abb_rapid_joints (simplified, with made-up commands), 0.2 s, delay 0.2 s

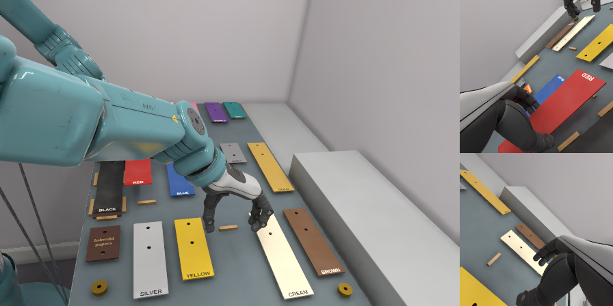R joints 85 41 -112 90 40 -46 78, 560 -228 105, 0 0 -100, 100 0 0, 64, tips 15 7 125, 21 87 126, 4 87 125. L joints 37 24 -71 114 4 -89 73, 399 60 79, 0 0 -100, -100 0 0, 53, tips 16 -15 125, 21 -82 126, 4 -83 126. Torso joints 386. Base. Camera 413 -629 512, 26 81 -52, 97 -24 10
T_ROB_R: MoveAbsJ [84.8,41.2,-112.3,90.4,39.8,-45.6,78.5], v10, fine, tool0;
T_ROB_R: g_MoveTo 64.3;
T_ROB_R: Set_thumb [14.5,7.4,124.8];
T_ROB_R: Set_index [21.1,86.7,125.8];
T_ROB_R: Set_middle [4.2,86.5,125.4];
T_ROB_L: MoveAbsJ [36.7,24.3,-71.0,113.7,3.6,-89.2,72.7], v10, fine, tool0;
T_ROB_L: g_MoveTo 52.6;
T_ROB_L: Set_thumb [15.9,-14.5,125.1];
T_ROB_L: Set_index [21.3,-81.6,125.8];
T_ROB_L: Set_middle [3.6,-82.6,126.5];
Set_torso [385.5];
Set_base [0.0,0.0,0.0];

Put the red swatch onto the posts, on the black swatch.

T_ROB_R: MoveAbsJ [84.7,41.2,-112.3,90.3,39.8,-45.5,78.5], v10, fine, tool0;
T_ROB_R: g_MoveTo 64.7;
T_ROB_R: Set_thumb [14.7,7.0,124.8];
T_ROB_R: Set_index [21.1,86.9,125.8];
T_ROB_R: Set_middle [4.1,85.8,125.4];
T_ROB_L: MoveAbsJ [33.8,25.6,-74.2,125.6,-0.4,-99.0,75.7], v300, fine, tool0;
T_ROB_L: g_MoveTo 37.5;
T_ROB_L: Set_thumb [16.2,-20.3,124.7];
T_ROB_L: Set_index [21.1,-76.6,125.6];
T_ROB_L: Set_middle [3.6,-80.3,126.4];
